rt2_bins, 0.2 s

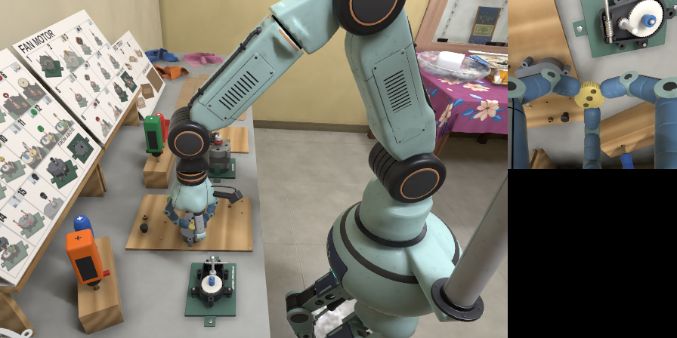R 425 35 127, -1 0 -100, 67 75 0, 24, tips 0 -22 132, 15 9 132, -18 10 132. Base. Camera 357 527 671, -9 -80 -60, -100 5 8

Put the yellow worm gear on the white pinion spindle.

0 121 137 128 128 128 157 238 128 128 128 128 128 128 128 128 128 128 128 128
